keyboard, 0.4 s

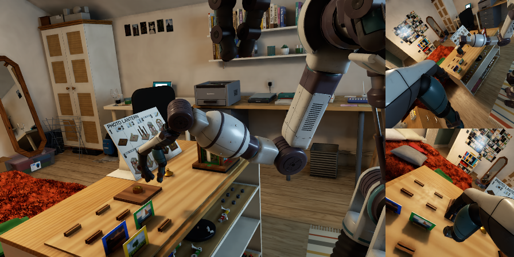R -170 417 967, -1 100 0, -87 -1 49, 22, tips 21 36 153, 33 79 155, 9 79 154. L 95 -4 292, 0 100 -1, 59 0 -81, 119, tips 22 14 152, 30 -130 154, 6 -130 154. Base. Camera 568, -2 25 97, 100 8 0

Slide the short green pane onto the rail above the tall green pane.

R> a35 f31 s46 q1 l1
